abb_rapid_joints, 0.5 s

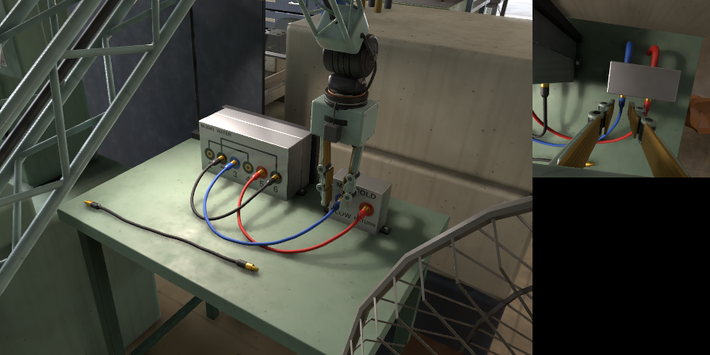R joints 1 47 91 0 43 0, 888 -8 94, 0 0 -100, 0 -100 0, 34. Torso joints 145. Base. Camera 54 -376 675, 71 48 -51, 57 -82 1
MoveAbsJ [0.5,46.6,90.5,0.0,42.6,-0.3], vmax, fine, tool0;
g_MoveTo 34.2;
Set_torso [144.9];
Set_base [0.0,0.0,0.0];

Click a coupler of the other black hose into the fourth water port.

MoveAbsJ [-1.9,39.0,102.5,0.0,38.4,27.0], vmax, fine, tool0;
Set_base [-0.1,0.0,0.0];
